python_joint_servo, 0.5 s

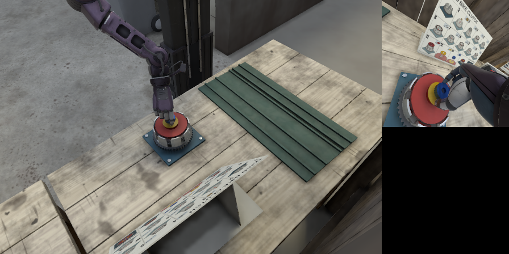R joints 51 94 -99 122 12 -48 105, 325 -413 126, -1 1 -100, 85 -53 -1, 25, tips 11 13 105, 15 63 106, 5 38 59, -9 34 52, -18 33 47. Torso joints 863. Base. Camera 842 -694 792, -51 36 -78, 63 78 -5
arm.servo_j([0.886, 1.633, -1.722, 2.136, 0.216, -0.842, 1.825])
arm.gripper.move(0.025)
arm.move_thumb(0.011, 0.013, 0.105)
arm.move_index(0.015, 0.063, 0.106)
arm.move_middle(0.005, 0.038, 0.059)
arm.move_ring(-0.009, 0.034, 0.052)
arm.move_little(-0.018, 0.033, 0.047)
torso.move(0.863)
base.move(0.000, 0.000, 0.000)

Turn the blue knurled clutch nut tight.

arm.servo_j([0.887, 1.632, -1.722, 2.136, 0.218, -0.842, 1.824])
arm.gripper.move(0.000)
arm.move_thumb(0.004, 0.032, 0.104)
arm.move_index(0.023, 0.044, 0.103)
arm.move_middle(0.005, 0.038, 0.058)
arm.move_little(-0.018, 0.034, 0.046)
